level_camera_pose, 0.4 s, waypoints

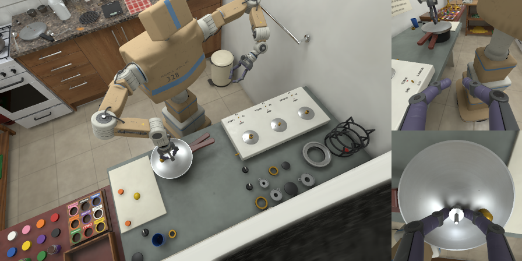R -229 1038 393, 0 100 0, -87 0 -49, 21, tips 0 -20 146, 0 18 147. L 149 966 858, -69 53 -50, -59 0 81, 18, tips 0 18 146, 0 -17 147. Base. Camera 1970, -7 88 46, 100 8 0
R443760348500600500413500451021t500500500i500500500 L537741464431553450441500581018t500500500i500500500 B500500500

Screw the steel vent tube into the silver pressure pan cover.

R443760348500600500412500453003t500513494i500481491
